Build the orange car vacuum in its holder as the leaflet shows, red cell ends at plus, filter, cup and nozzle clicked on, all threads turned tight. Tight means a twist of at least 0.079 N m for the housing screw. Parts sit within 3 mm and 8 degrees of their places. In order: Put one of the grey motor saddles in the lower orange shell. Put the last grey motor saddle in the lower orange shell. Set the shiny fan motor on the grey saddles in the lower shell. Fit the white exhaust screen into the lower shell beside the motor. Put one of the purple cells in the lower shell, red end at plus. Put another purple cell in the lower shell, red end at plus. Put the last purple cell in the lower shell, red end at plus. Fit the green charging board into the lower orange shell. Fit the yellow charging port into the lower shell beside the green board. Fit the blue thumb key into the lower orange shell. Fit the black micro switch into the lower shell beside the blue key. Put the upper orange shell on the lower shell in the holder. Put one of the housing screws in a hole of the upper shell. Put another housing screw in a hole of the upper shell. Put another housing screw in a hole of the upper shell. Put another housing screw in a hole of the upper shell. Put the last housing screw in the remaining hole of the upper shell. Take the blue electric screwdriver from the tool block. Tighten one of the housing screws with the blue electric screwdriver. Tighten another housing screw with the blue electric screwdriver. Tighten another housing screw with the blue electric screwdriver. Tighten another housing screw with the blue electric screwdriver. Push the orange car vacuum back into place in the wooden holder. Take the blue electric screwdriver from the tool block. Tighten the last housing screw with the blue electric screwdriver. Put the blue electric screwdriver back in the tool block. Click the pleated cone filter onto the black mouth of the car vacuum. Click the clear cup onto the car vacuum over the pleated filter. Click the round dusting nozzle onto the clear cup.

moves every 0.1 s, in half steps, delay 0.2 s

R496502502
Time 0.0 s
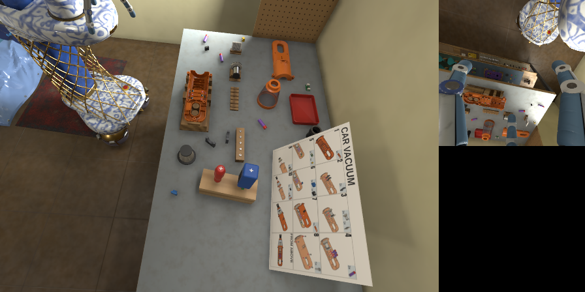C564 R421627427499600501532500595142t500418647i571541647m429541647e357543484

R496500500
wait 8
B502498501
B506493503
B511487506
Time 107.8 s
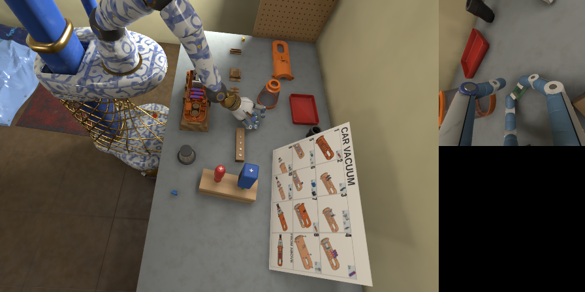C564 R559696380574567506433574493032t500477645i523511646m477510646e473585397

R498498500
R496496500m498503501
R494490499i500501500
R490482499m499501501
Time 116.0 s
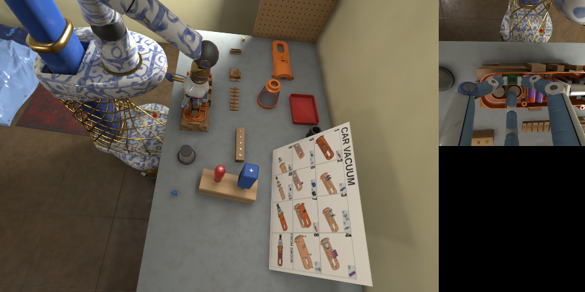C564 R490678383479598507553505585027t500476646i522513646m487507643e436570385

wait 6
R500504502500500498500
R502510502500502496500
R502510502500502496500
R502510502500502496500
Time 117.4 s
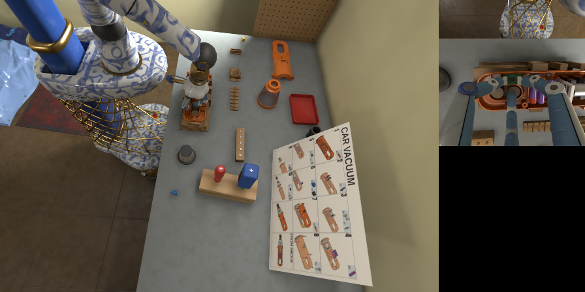C564 R491681384482598507554504584027t500476646i522513646m487507643e436571384

R504504498
R506502495
R504500496
R506500495
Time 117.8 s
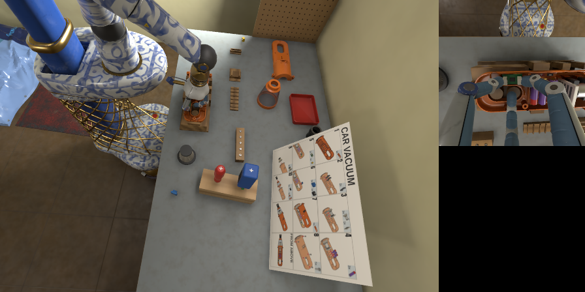C564 R491683384483598507554503584027t500476646i523513646m487507643e437572383

R506502497496500496500
R504502500491498493500
R502502502490498485500
R498502502494500479500t500505498i494494498m499501501
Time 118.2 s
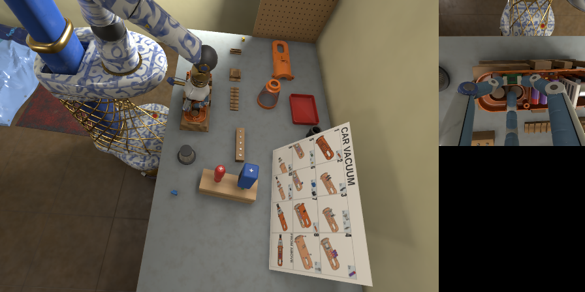C564 R492683383483598506555504584028t500476646i523513646m487507643e437571384

R492500501497500474500t500506498i493494497
R492502501499500476500m501500500
R494502501500502482500m501500500
R496504502499502490500i494493498
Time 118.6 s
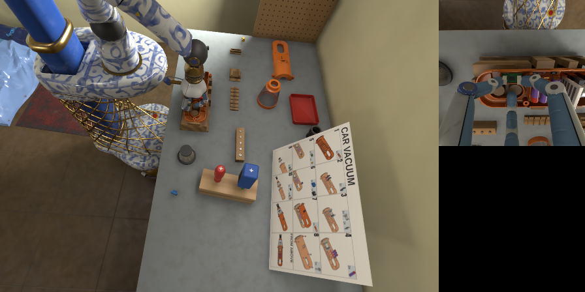C564 R492682383497600501555501584028t500475646i523513646m486508644e432567389

R496504502500500496500
hold
hold
Rt500505498i496494498
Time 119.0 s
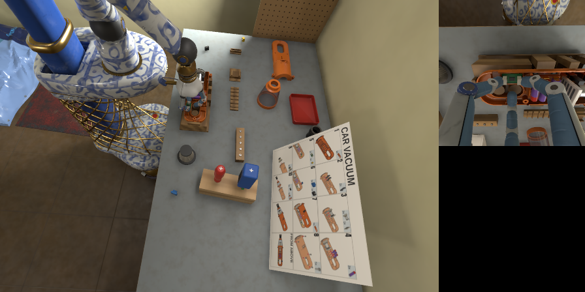C564 R491682384506600500555496583027t500475646i522513646m487508644e428564392

Rt500502500i499498500
Rt500499500i501500500
Rt500499500i501501500m499501500
Rt500498500i502501500m498501500
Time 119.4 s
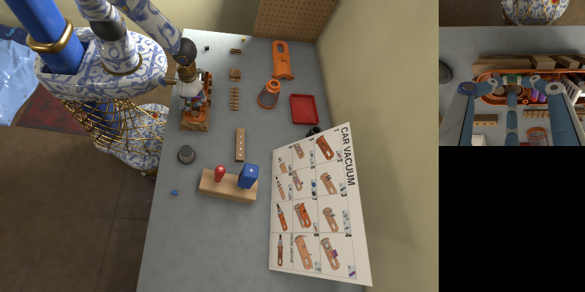C564 R491682384506600500555496584028t500475647i522513646m487508644e428564392

Rt500497500i503502500m497502500
Rt500496500i504502501m496502500
Rt500495500i505502501
hold
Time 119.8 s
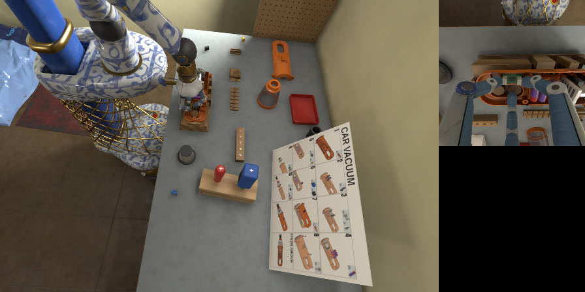C564 R491682384506600500555496584031t500474646i522514645m485509644e428564392

Rt500499500i506503502
Rt500501500i507503502
R500498500
R498492500i507503502
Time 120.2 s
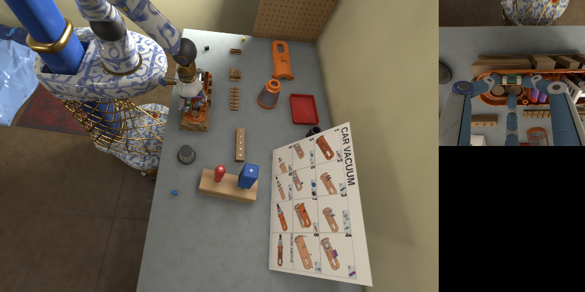C564 R491682384506600501555496583036t500469646i523514644m483510644e428564392

R498480500i505502502
R498470500i500500501m495503501
R500472500i497498500m494503502
R500478500m494503502e487494508
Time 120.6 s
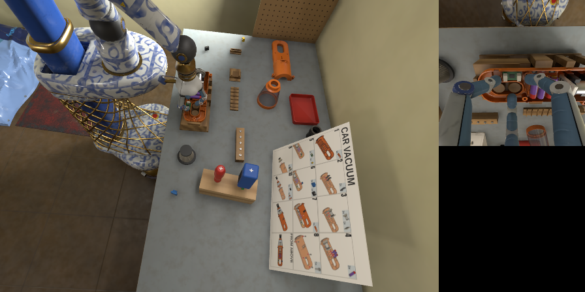C564 R491679384506600500555496583040t500471646i530517647m483510644e426563393

R500486500i497498500m495502502
hold
Rm498501501
hold
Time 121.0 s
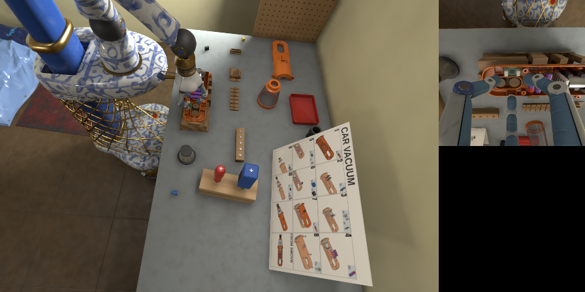C564 R491675384506600500555496583042t500471646i526515647m476514646e424562396

R500500504t500502500i497498499m502499500
R508496519500506498500t500504501i495497500m504498500
R521492542500514498500m505498500
R536486572500522498500t500504500i496498500m504498500
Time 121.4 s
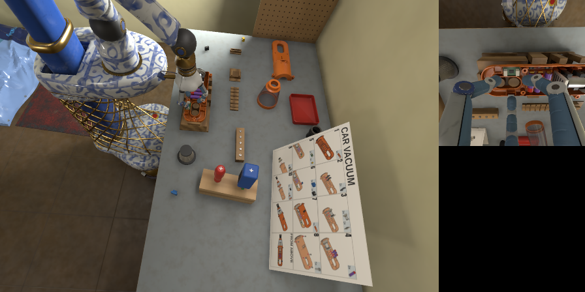C564 R491675384506600501556496583040t500471646i524514647m475514647e424562396

R549482595500530496500t500505498i494497498m506496498
R553482609502534496500t500516494i481489491m518489491
R555486613502534496500t500503499i496497498m504498498
R555490611501534494500t500509497i489493495m511494495
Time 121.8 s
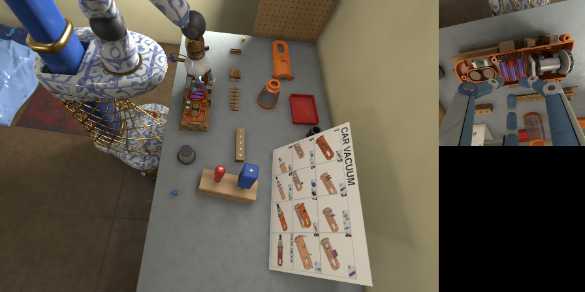C564 R499672402508600498570495571027t500477646i518511646m482510646e429559404

R555494613503534494500t500493504i510506505m490506505
R555498613503534494500t500494503
R557500610503534494500
R555500611503534494500
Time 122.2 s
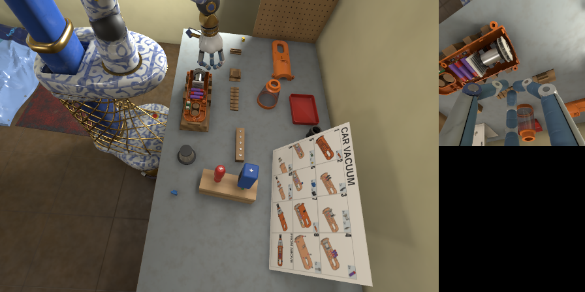C564 R511670426511599496586493550015t500483645i512507644m487507644e439559412

R555498613503534494500e569524524
R557500612505534493500
R557502612505534493500
R555506613503534492500
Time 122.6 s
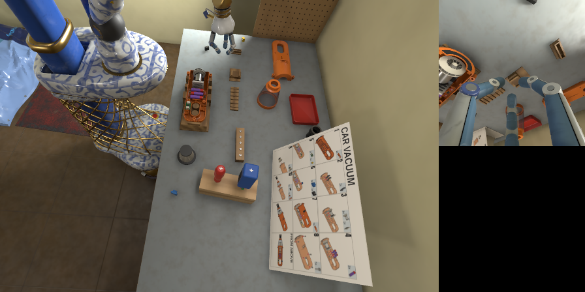C564 R523670451513599494596489526029t500477647i519511647m480511647e453563418

R555510613503532492500
R555520611505532491500
R554532609505532491500
R552546601505532491500
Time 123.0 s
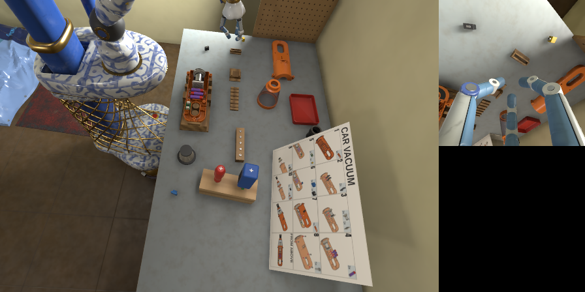C564 R535672475516599493599484501029t500477647i519511647m480511647e469571430

R548556589503528494500e554572568
R536556554503518494500
R520546520
R508526503
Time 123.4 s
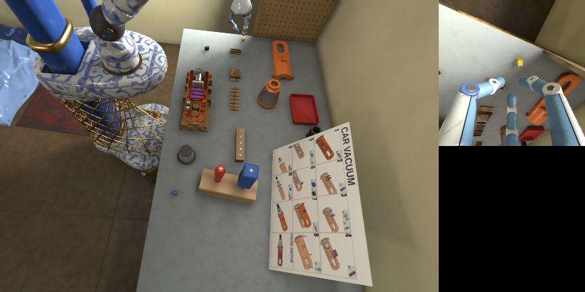C564 R545683496517598491596481479029t500477647i519511647m480511647e481585446

R506514497
R502506498500500500500
hold
hold
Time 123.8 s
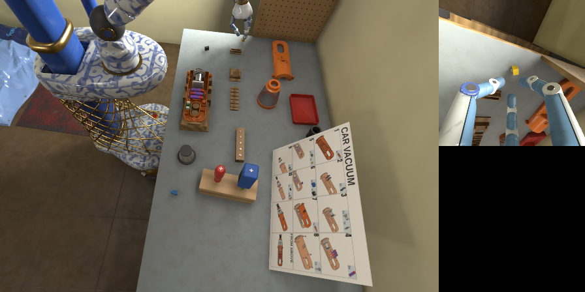C564 R547688497519598491595480478029t500477647i519511647m480511647e484590449

R504506500500496500500
R508514503500492500500
R511526505502488500500
R510534503502486500500
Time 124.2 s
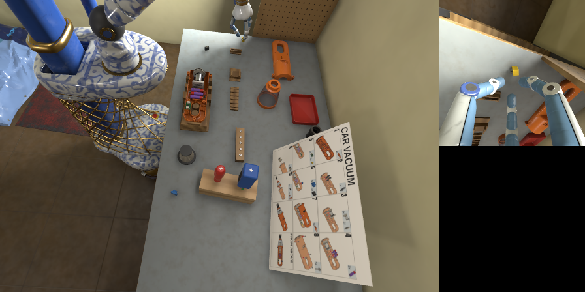C564 R547689497519598491596480480029t500477647i519511647m480511647e485591450

R510532501
R508528499
R504518500500500498500
R502510500
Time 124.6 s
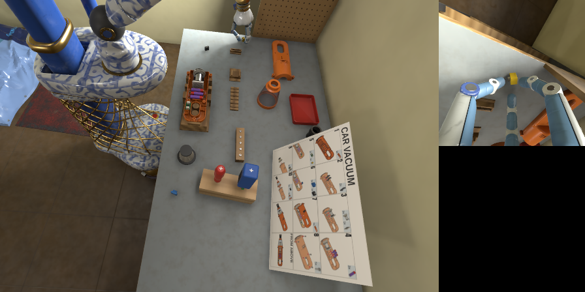C564 R549696498519598493597480486029t500477647i519511647m480511647e487595450

hold
hold
Rt500503501i495497500m504498500
hold
Rt500504501m504497500
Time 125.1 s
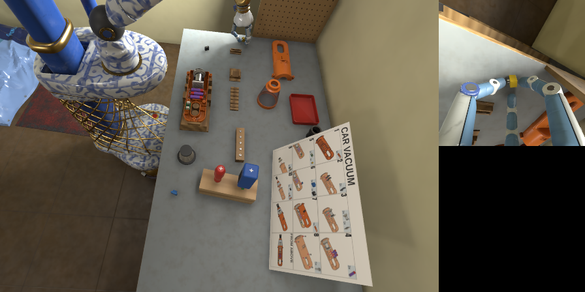C564 R550697498519598494597480486028t500479646i519511647m480511647e488596450

R502506498t500504501i495497500m505497500
Rt500499501i499499500
Rt500500499i497498498m502499499
Rt500503498i493495496m504498497
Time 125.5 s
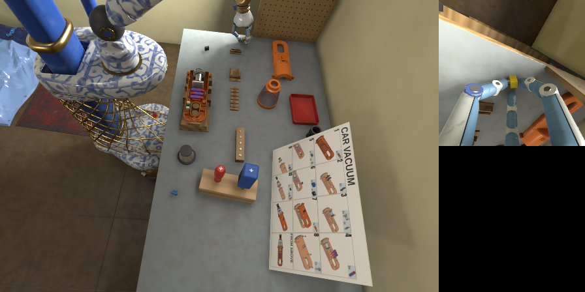C564 R550697498520598494597480486018t500484646i515509647m484509647e488596450

Rt500506498i491493495m507496496
R500502498m506497497
R500496498
R500488496i495492496
